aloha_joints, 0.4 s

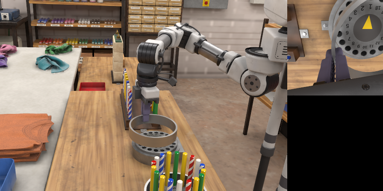R joints 35 106 -83 118 -73 90 -127, 619 178 100, 1 -2 -100, -50 86 -3, 4. Torso joints 575. Base. Camera 463 1104 555, 16 -91 -37, -98 -19 4
[0.619, 1.858, -1.444, 2.058, -1.276, 1.564, -2.213, 0.04, 0.575, 0.000, 0.000, 0.000]

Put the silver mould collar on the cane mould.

[0.673, 1.843, -1.431, 2.116, -1.271, 1.554, -2.206, 0.00, 0.575, 0.000, 0.000, 0.000]
